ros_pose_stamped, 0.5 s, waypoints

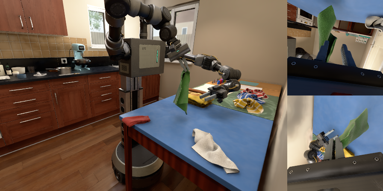R 505 -81 1170, 41 34 -85, -65 -55 -53, 4. L 568 54 989, -39 -87 -29, 91 -41 1, 34. Base. Camera 905 -738 1266, -71 62 -33, 66 75 2
right_pose: {position: {x: 0.5047, y: -0.0806, z: 1.1699}, orientation: {x: -0.871, y: 0.405, z: -0.117, w: 0.252}}
right_gripper: {position: 0.0041}
left_pose: {position: {x: 0.5684, y: 0.0545, z: 0.9886}, orientation: {x: 0.676, y: 0.434, z: -0.499, w: 0.324}}
left_gripper: {position: 0.0339}
base: {forward: 0.0000, left: 0.0000, turn_left: 0.000}

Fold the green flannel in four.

right_pose: {position: {x: 0.5047, y: -0.0807, z: 1.1700}, orientation: {x: -0.872, y: 0.403, z: -0.117, w: 0.252}}
right_gripper: {position: 0.0000}
left_pose: {position: {x: 0.5677, y: 0.0413, z: 0.9881}, orientation: {x: 0.676, y: 0.434, z: -0.499, w: 0.324}}
left_gripper: {position: 0.0299}
